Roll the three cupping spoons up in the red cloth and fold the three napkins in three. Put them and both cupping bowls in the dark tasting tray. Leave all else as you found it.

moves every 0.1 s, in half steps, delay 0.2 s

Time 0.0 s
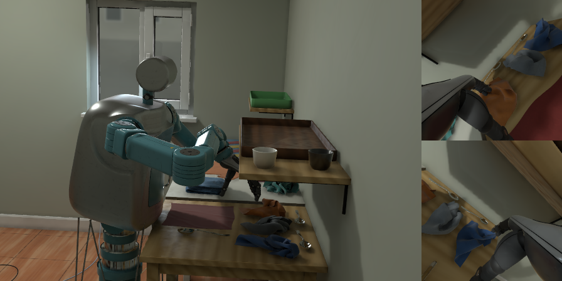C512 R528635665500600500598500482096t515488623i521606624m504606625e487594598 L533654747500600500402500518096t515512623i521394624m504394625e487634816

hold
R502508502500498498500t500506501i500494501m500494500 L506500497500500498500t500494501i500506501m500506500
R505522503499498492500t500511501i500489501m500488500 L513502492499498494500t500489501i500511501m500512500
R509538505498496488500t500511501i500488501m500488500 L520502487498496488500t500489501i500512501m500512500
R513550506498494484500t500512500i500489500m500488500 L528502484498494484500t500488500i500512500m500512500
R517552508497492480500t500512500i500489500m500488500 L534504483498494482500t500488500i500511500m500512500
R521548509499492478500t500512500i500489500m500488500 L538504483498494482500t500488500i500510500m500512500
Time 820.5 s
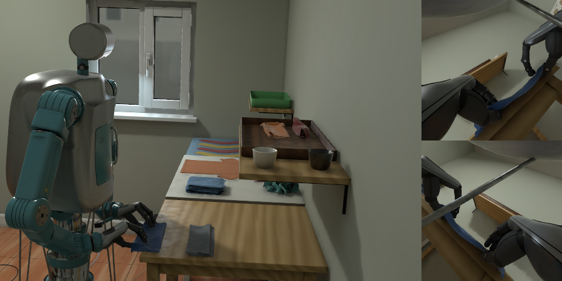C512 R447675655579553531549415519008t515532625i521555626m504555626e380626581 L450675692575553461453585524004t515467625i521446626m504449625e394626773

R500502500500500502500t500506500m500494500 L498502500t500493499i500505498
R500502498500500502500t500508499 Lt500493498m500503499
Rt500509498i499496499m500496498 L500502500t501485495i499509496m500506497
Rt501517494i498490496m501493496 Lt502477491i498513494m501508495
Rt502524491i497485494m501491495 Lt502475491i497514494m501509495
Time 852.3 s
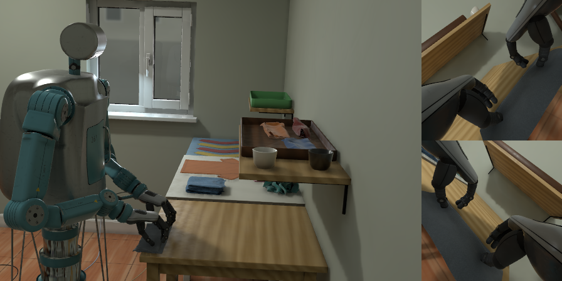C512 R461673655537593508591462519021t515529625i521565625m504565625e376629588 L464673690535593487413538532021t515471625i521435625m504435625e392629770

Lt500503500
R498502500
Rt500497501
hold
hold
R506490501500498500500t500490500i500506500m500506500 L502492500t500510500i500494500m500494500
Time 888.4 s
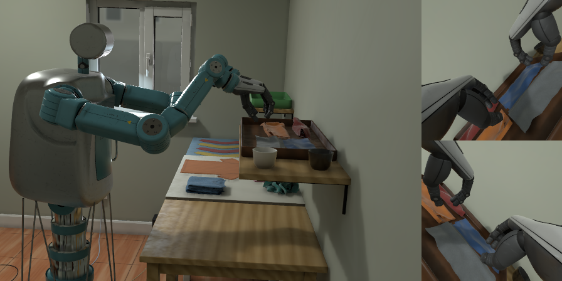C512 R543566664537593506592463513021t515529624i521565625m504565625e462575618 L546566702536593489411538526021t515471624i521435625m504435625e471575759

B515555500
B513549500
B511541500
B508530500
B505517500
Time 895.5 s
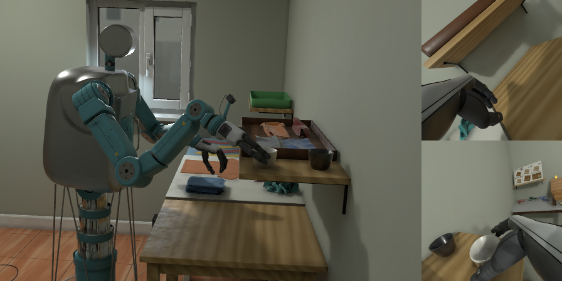C512 R539583603584555505507500400096t515491624i521602625m504603625e445609632 L511641763529595491409531526021t515471624i521435625m504435625e437616836

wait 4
R500500498
hold
hold
hold
Rt500506500i500494500m500494500
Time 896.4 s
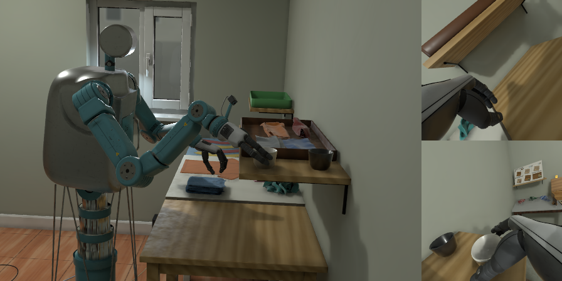C512 R539584603584555505507500400096t515491624i521602625m504603625e445609633 L511641763529595491409531526021t515471624i521435625m504435625e437616836

Rt500512500i500489500m500488500
Rt500512500i500489500m500488500
Rt500511500i500490500m500488500
Rt500512500i500489500m500488500
Rt500513500i500490500m500488500
Rt500501500i500501500m500501500
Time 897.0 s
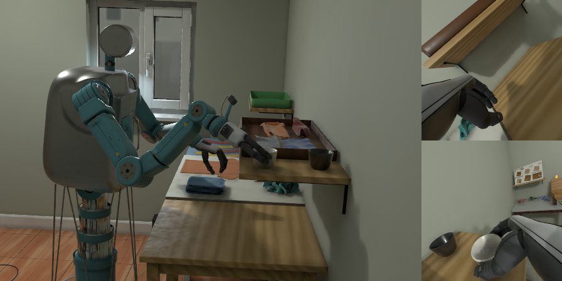C512 R539584603584555505507500400066t515506625i521587626m504587625e445609633 L511641763529595491409531526021t515471624i521435625m504435625e437616836

Rt500506500i500499500m500501500
Rt501511499i500496499m500499499
Rt501513499i500492499m500496499
hold
Rt501514499i499490500m501493499
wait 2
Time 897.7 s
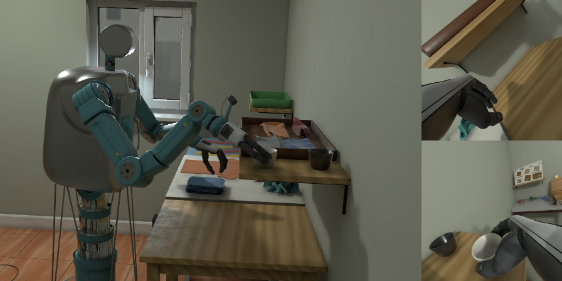C512 R539584603584555505507500400060t515510624i521585625m504585625e445609633 L511641763529595491409531526021t515471624i521435625m504435625e437616836

R498488500
R498478500
R500468502
R501466504
R501464506
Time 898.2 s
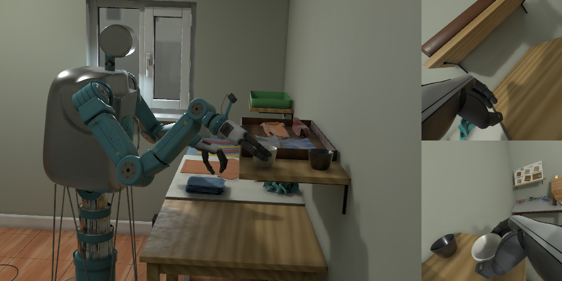C512 R539582603584554505507500400060t515509624i521585625m504584625e446608632 L511641763529595491409531526021t515471624i521435625m504435625e437616836

R501466508
R501466510500498500500
R500468512
R500472512e509484495
R501480510
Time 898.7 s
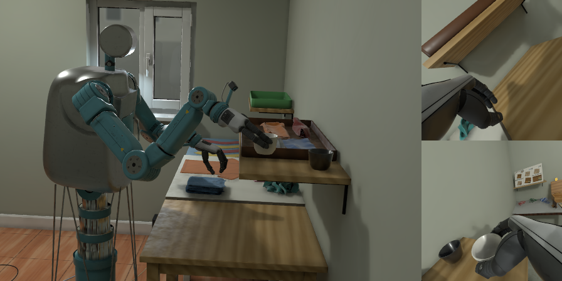C512 R540573605584555506507500400060t515509624i521585625m504584625e451603632 L511641763529595491409531526021t515471624i521435625m504435625e437616836

R501488504500498500500
hold
hold
hold
hold
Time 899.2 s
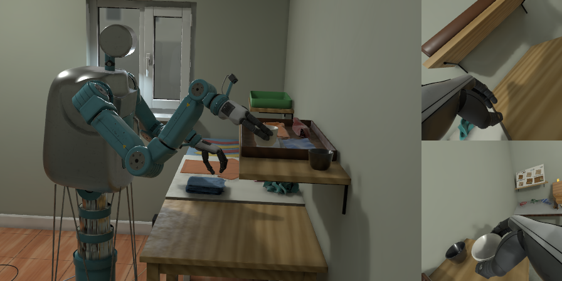C512 R540568607583555507508500400060t515509624i521585625m504584625e452601632 L511641763529595491409531526021t515471624i521435625m504435625e437616836

R500498514
R502496528500498500500
R504494542500496500500
R503494550500496500500
R504494558500494500500
R505492566500492500500
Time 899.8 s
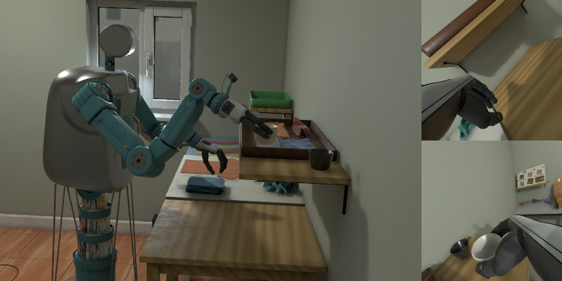C512 R540568610583555507509500400060t515509624i521585625m504584625e454601634 L511641763529595491409531526021t515471624i521435625m504435625e437616836

R506494572500492500500
R504496574502492500500e514502526
R504500574502492500500e511502525
R504500572500492500500
R504500574500492500500
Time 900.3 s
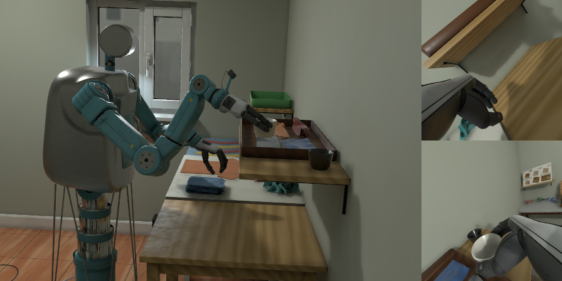C512 R541567629583554513516500401060t515509624i521585625m504584625e457602640 L511641763529595491409531526021t515471624i521435625m504435625e437616836

R502500574500492500500
R502498574500492500500
R502498572500492500500
R502500574500492500500e512498531
R502500574500492500500e512496527
